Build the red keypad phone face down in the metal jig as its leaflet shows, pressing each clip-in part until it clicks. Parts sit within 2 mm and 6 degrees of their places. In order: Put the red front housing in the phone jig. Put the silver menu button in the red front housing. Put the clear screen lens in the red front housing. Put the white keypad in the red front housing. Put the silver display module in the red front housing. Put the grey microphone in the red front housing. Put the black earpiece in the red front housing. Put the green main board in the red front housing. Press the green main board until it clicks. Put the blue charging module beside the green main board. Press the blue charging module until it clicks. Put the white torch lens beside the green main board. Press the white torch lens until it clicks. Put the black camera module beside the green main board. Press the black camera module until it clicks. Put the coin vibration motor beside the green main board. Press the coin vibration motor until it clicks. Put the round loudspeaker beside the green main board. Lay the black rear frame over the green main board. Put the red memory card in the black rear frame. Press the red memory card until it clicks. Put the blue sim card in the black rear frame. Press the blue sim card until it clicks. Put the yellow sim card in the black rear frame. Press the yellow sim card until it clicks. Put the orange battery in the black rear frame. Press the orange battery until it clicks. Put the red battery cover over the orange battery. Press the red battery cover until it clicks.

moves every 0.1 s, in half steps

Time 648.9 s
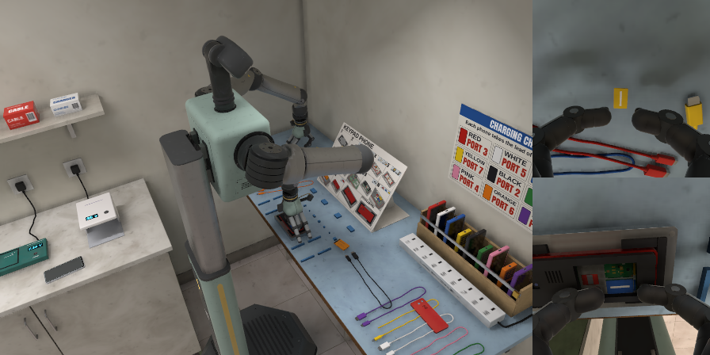C536 R498798567500600500544500410027t500476629i523600631m500521631r477600631e555698530 L518799709502600501591498542017t500518629i523398629m500484630r477397629e465682675

R499492497t500498500m500503500
R499480497t500495500m500506500
R503476499500514500500t500498500m500503500e502470513
R506480501500538500500t500495500m500504500r500501500e503462515
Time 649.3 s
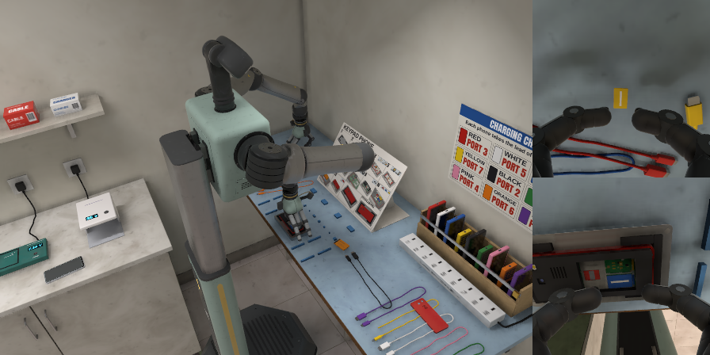C536 R499795567500600500540500409035t500474629i523602629m500526631r477602629e555695531 L518799709502600501591498542017t500518629i523398629m500484630r477397629e465682675

R509488505500558500500t500493501m500506500e506482501
R513494505500568500500t500490505m500509505
R516496504500570500500t500488509m500511509e506494492
R513496505500570500500t500491509m500509509e504484500
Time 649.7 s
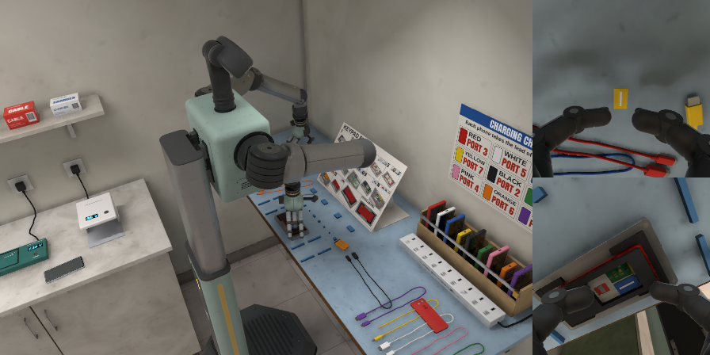C536 R501794569500600500493500400052t500465633i523602629m500534635r477603629e557692531 L518799709502600501591498542017t500518629i523398629m500484630r477397629e465682675

R512496507500570500500e503498495
R513496505498572499500e504510488
R515496506498574499500e504510488
R515498506500572500500e505488498
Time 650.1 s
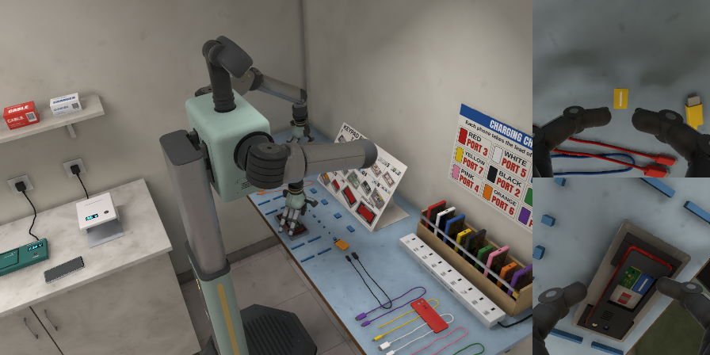C536 R505793571500600500441500419063t500459639i523602629m500540640r477603629e557693529 L518799709502600501591498542017t500518629i523398629m500484630r477397629e465682675

R513498505500570500500e504486500
R513496505500568500500e504500493
R508496502500550500500t500499500
R503498499500522500500t500499500
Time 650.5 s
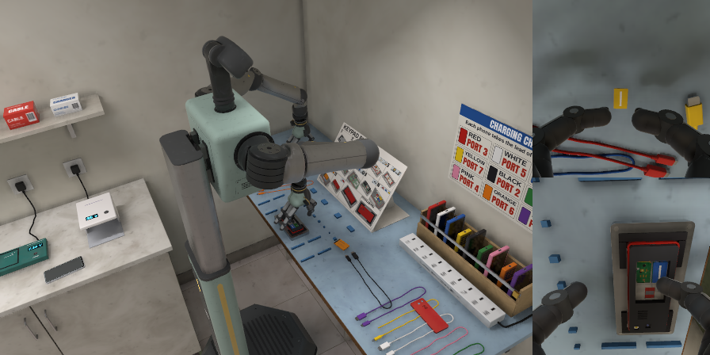C536 R507793572500600500411500455063t500459639i523602629m500539640r477603629e558692528 L518799709502600501591498542017t500518629i523398629m500484630r477397629e465682675

hold
hold
R500510496
R500522496
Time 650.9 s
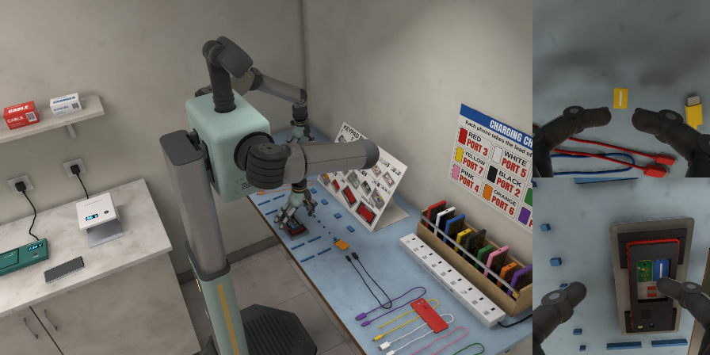C536 R508793572500600500410500457063t500459639i523602629m500539640r477603629e558692528 L518799709502600501591498542017t500518629i523398629m500484630r477397629e465682675

R498522495
R497514496
R499510497
R499508497
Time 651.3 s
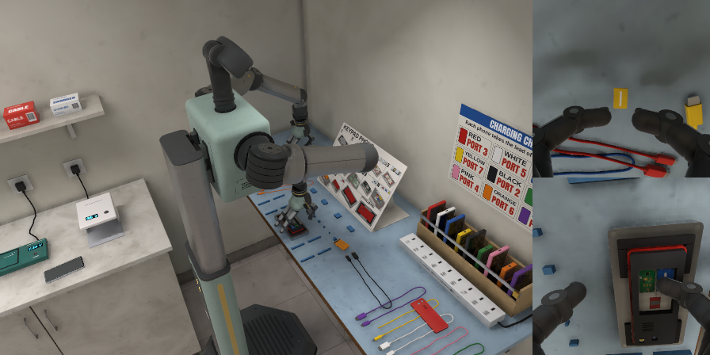C536 R508797572500600500410500457063t500459639i523602629m500539640r477603629e558695528 L518799709502600501591498542017t500518629i523398629m500484630r477397629e465682675

hold
R499504497m500501501
hold
R499502497501502498500m500501502
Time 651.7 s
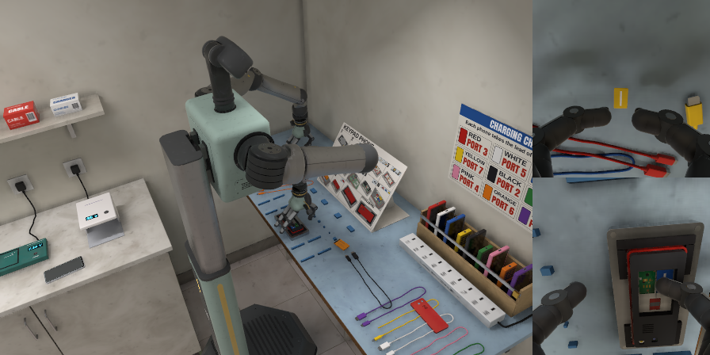C536 R508798572499600500410499457063t500459639i523602629m500539640r477603629e558695527 L518799709502600501591498542017t500518629i523398629m500484630r477397629e465682675

Rm500502502
hold
Rm500502502
R499492497
R499474497
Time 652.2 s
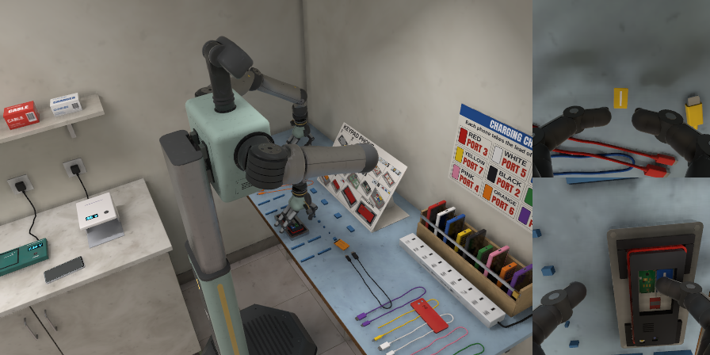C536 R508797572500600500410500457064t500458639i523602629m500540641r477603629e558695527 L518799709502600501591498542017t500518629i523398629m500484630r477397629e465682675

R499472497
R499484497m500499499
hold
hold
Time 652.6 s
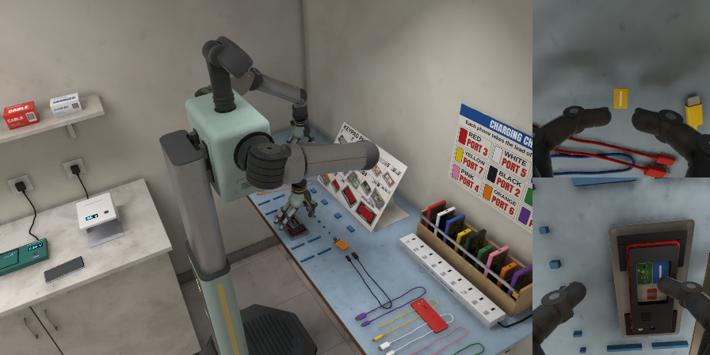C536 R508793572500600500410500457064t500458639i523602629m500540641r477603629e558693528 L518799709502600501591498542017t500518629i523398629m500484630r477397629e465682675

R503498495t500501500i500501500
R517498482500496500500t500504495m500496495
R537496465500492500500t500508490m500493490
R559494445500490500500t500510490m500490490
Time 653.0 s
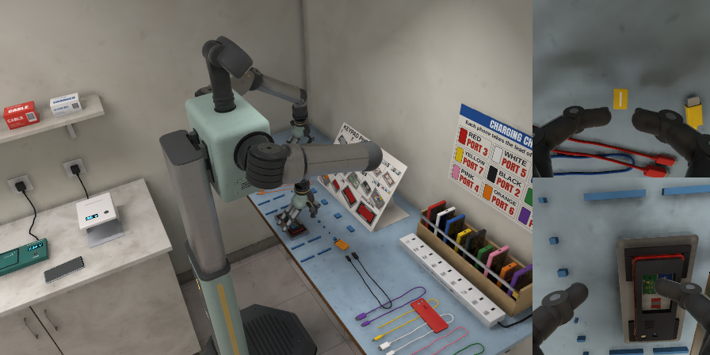C536 R512793568500600500411500455056t500462636i523603628m500536637r477603629e561691523 L518799709502600501591498542017t500518629i523398629m500484630r477397629e465682675

R575494431502488501500t500509493m500494494
R584498424502486501500m500496498e537466397
R586502424500486500500t500504499m500496500
R584506424500486500500t500499506i500499501m500492498r500499501
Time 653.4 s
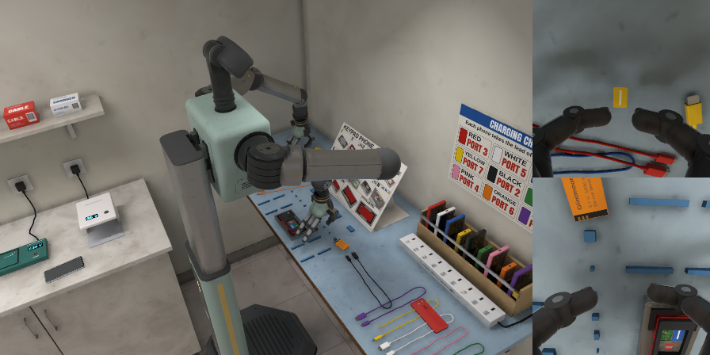C536 R530793553500600500416500446040t500471628i523603629m500529631r477603629e569685501 L518799709502600501591498542017t500518629i523398629m500484630r477397629e465682675

R577512428500486500500t500492506i500499500m500499500r500500499
R558520447500490500500t500496500m500499500
R539526464500494500500t500500497m500502501
R518520483500496500500t500503497r500502498
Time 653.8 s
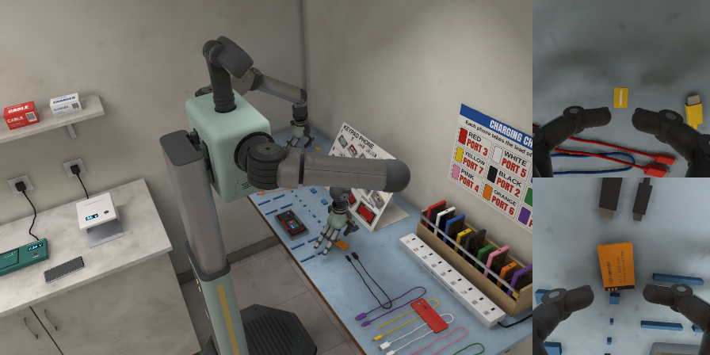C536 R543797541500600500420500439041t500467630i523599633m500526630r477599632e570684485 L518799709502600501591498542017t500518629i523398629m500484630r477397629e465682675

R506506494
Rt500503500
Ri500502498r500503498
Rt500502500
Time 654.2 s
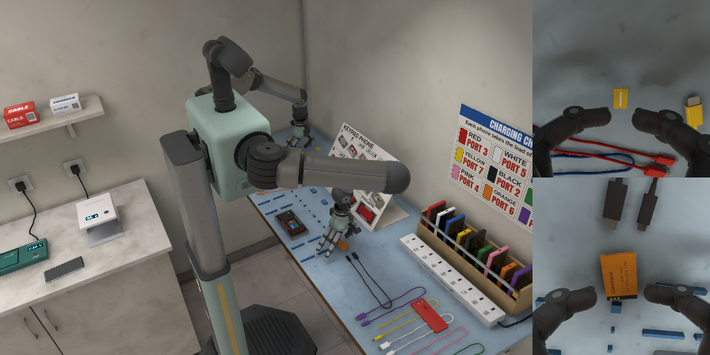C536 R544798540500600500421500439039t500470629i523598634m500527631r477600632e570684484 L518799709502600501591498542017t500518629i523398629m500484630r477397629e465682675

Rr500504497
Ri500503498r500502498 L499498497500498500500
L499508497500496500500
Ri500504497 L498518495500494500500
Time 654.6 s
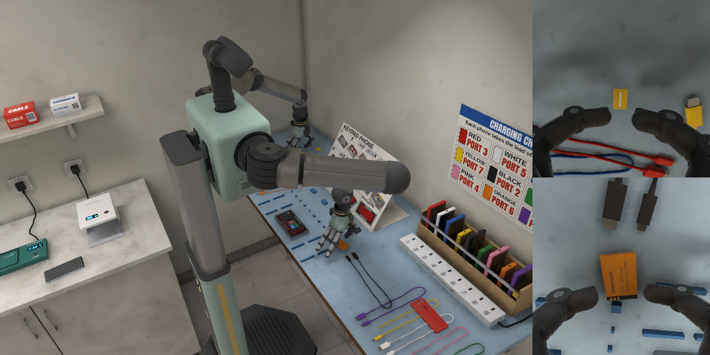C536 R544798540500600500421500439038t500471629i523598633m500527631r477601631e570684484 L518800709502600500590498543017t500518629i523398629m500484630r477397629e465683674

Ri500505496r500502498 L498522495
Rr500503497 L500520496
hold
L497502496
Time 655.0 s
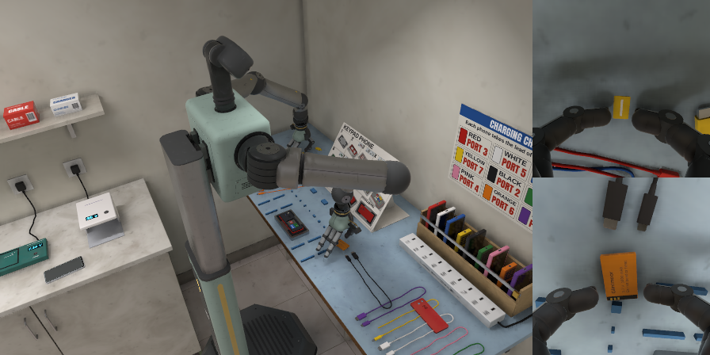C536 R544798540500600500421500439038t500471629i523602630m500527631r477600631e570684484 L518804709501600500589499545017t500518629i523398629m500484630r477397629e467686673

L499502497
L499506497
L499506497
L497506496
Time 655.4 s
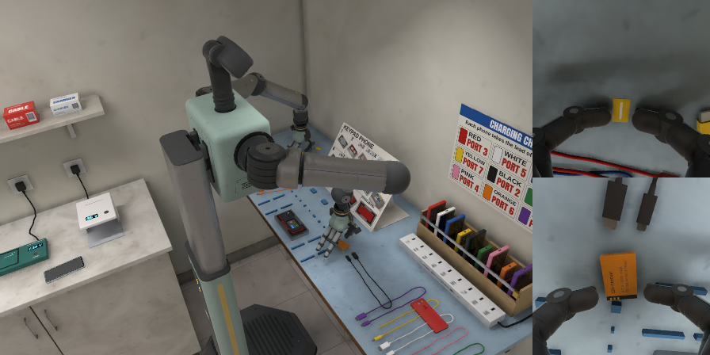C536 R544798540500600500421500439038t500471629i523603629m500527631r477600631e570684484 L518806709501600500589499545017t500518629i523398629m500484630r477397629e468687672

L496504498
L496502498500498500500
hold
R498500499
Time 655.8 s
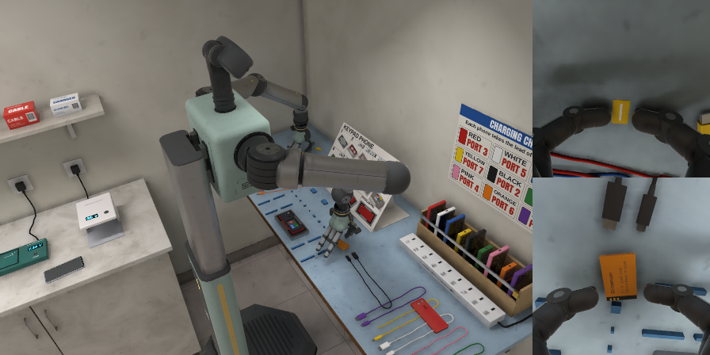C536 R544798540500600500421500439038t500471629i523603629m500527631r477600631e570684484 L518806709501600500589499545017t500518629i523397629m500484630r477397629e468688672

Lt500498500m500501501
Lt500495500m500504501
hold
Lt500496500m500504500
Lt500497500m500505500
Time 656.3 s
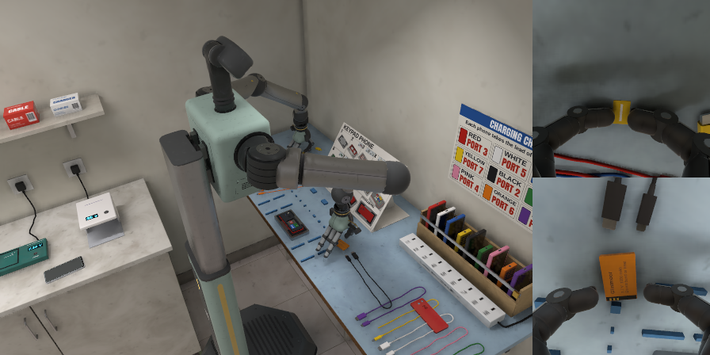C536 R544798540500600500421500439038t500471629i523603629m500527631r477600631e570684484 L518806709501600500589499545010t500514629i523397629m500487630r477397629e468688672

Lt500502500m500500501
Lt500500499i500503502m500503499r500503503
Li500506505r500506505
Lt500499499i500506505m500503499
L499500497
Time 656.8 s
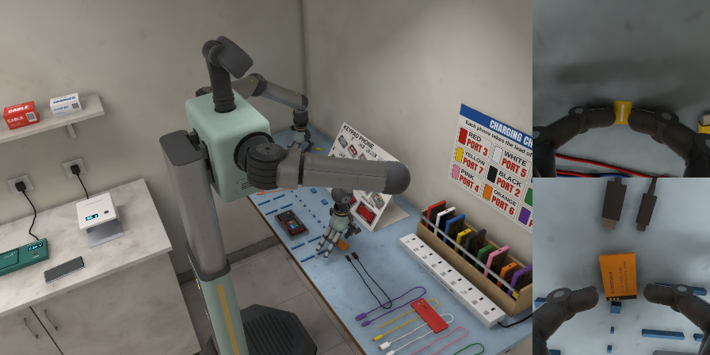C536 R544798540500600500421500439038t500471629i523603629m500527631r477600631e570684484 L518806709501600500589499546009t500515628i523399631m500488630r477399630e468688672

L499498497i500506505r500506505
L499492497i500506505r500506505
L499486497
L499478497t500498499i500506505r500506505
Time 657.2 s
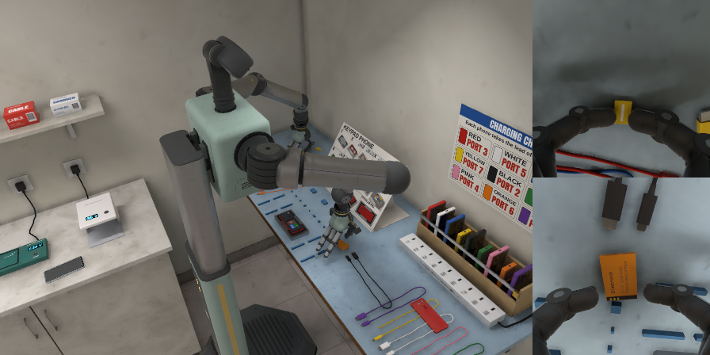C536 R544798540500600500421500439038t500471629i523603629m500527631r477600631e570684484 L518805709501600500589499545009t500515629i523404635m500488630r477403634e468687673

L498472499
L499480497
L497492496i500499499r500499499
Li500497498
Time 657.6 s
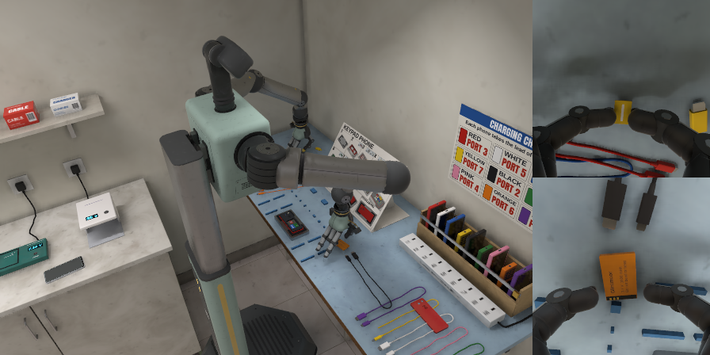C536 R544798540500600500421500439038t500471629i523603629m500527631r477600631e570684484 L518801709501600500589499545009t500515629i523407638m500488630r477407637e466684674

hold
Li500500499r500501500
Li500500499r500502501
L498496495i500501500r500503502
